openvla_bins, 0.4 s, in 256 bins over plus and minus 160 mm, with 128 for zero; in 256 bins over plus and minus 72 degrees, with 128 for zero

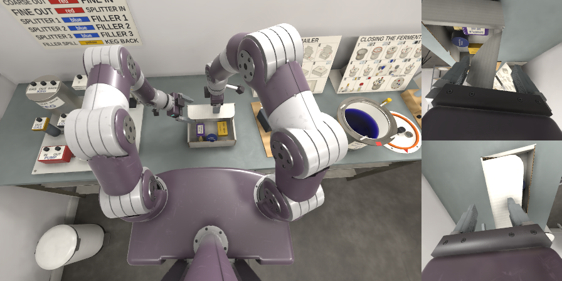R 21 -163 776, 0 25 97, 6 97 -25, 68. L -95 -139 842, 64 13 76, -7 -97 22, 94. Base. Head 0 66. Camera 870, 0 -40 -91

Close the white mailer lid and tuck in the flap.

128 128 128 128 128 128 183 98 134 96 127 119 130 255 128 128 128 128 128
